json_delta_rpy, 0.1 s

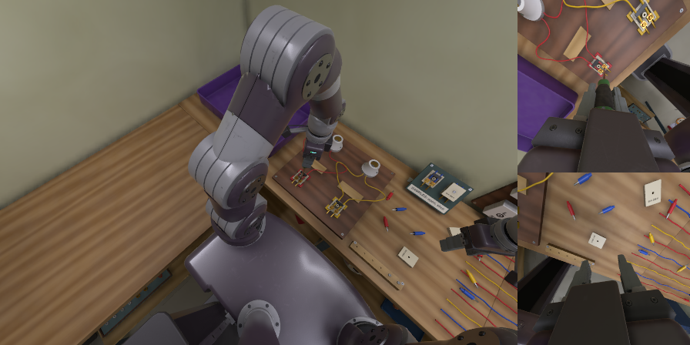R 422 -250 172, 1 -1 -100, 59 -81 1, 52. L 359 198 166, 0 0 -100, -86 -52 0, 30. Base. Camera -12 46 749, 34 34 -88, 71 -70 0

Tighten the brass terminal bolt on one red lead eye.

{"left": {"rotation": {"roll": 0.0, "pitch": 0.0, "yaw": 12.4}, "grip": 0.22}}
